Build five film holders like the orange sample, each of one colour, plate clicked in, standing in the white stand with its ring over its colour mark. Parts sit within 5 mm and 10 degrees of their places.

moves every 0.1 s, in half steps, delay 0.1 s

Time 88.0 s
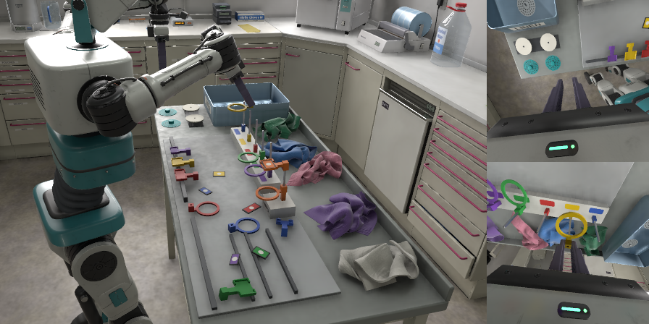C529 R510637597549586512476500597015e487571514 L428623633500600500524500403024e356572642

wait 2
R500502500
R499506502
R497508501
R498510499
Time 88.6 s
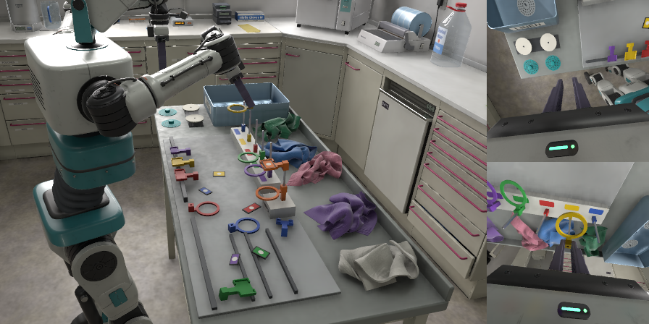C529 R509638597549586512476500597015e487572514 L428623633500600500524500403024e356572642

R500510500
R502510501
R502508501
R500508500
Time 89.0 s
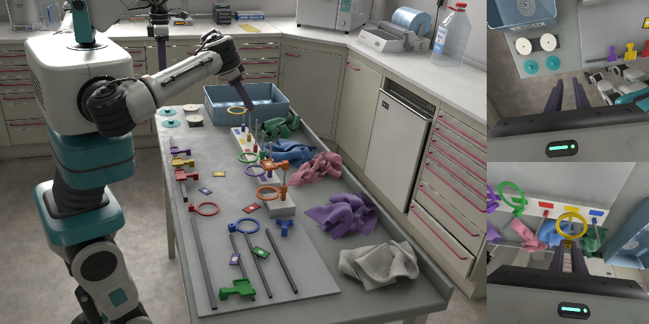C529 R509640597549586512476500597015e487573515 L428623633500600500524500403024e356572642

R500506500
R500504500498498499500
hold
R498500499500500500500
